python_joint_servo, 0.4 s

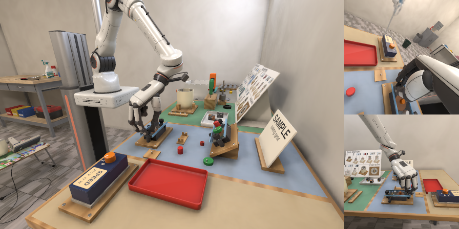R joints 20 32 105 -61 75 115, 488 -296 70, 0 -1 -100, -66 -75 1, 13, tips 21 47 176, 34 80 178, 8 83 178, -14 57 89, -30 56 81. Torso joints 559. Base. Camera 775 -805 340, -31 89 -34, 95 32 -3
arm.servo_j([0.342, 0.567, 1.836, -1.056, 1.311, 2.015])
arm.gripper.move(0.013)
arm.move_thumb(0.021, 0.047, 0.176)
arm.move_index(0.034, 0.080, 0.178)
arm.move_middle(0.008, 0.083, 0.178)
arm.move_ring(-0.014, 0.057, 0.089)
arm.move_little(-0.030, 0.056, 0.081)
torso.move(0.559)
base.move(0.000, 0.000, 0.000)

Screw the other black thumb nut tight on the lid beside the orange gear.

arm.servo_j([0.453, 0.782, 1.453, -0.844, 1.814, 2.223])
arm.gripper.move(0.000)
arm.move_thumb(0.023, 0.062, 0.172)
arm.move_index(0.032, 0.073, 0.175)
arm.move_middle(0.008, 0.074, 0.174)
arm.move_ring(-0.014, 0.058, 0.084)
arm.move_little(-0.029, 0.058, 0.077)
